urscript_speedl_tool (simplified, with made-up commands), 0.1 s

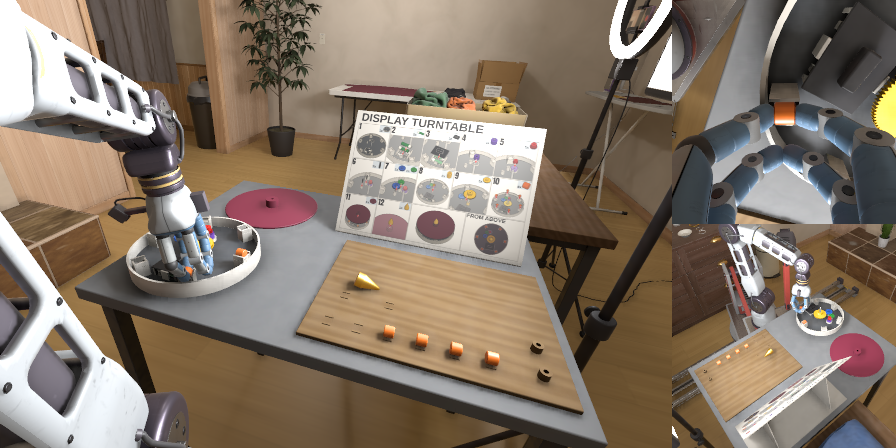R -228 355 477, 15 99 2, -20 1 98, 12, tips 19 -13 147, 18 15 146, -18 5 146, -18 -7 146. Base. Camera 1168, 2 48 88, 100 -5 0

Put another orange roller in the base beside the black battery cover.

speedl(in_tool([-0.001, 0.001, -0.010, 0.00, 0.00, 0.00]), a=5)
rq_move(237)
set_thumb([0.000, -0.040, 0.010])
set_index([0.000, 0.040, 0.020])
set_middle([0.000, 0.050, 0.010])
set_ring([0.000, -0.030, 0.020])
set_base([0.000, 0.000, 0.00])
